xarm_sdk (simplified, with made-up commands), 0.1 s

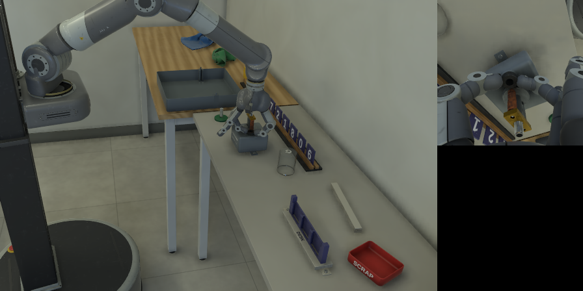R 673 -247 72, 0 0 -100, -74 68 0, 20, tips 0 -24 157, 30 102 174, 0 20 160, -30 95 177. Base. Camera -16 -1429 829, 37 77 -51, 91 -41 4
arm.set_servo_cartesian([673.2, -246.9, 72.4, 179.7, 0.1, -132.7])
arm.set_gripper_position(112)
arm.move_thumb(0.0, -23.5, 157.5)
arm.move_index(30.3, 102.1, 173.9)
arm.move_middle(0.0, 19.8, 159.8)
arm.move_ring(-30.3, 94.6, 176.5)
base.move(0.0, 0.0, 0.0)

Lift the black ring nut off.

arm.set_servo_cartesian([672.9, -247.4, 70.6, 179.8, 0.1, -132.7])
arm.set_gripper_position(30)
arm.move_thumb(0.0, -18.1, 154.3)
arm.move_index(30.3, 107.5, 170.3)
arm.move_middle(0.0, 9.2, 155.2)
arm.move_ring(-30.3, 94.5, 176.6)
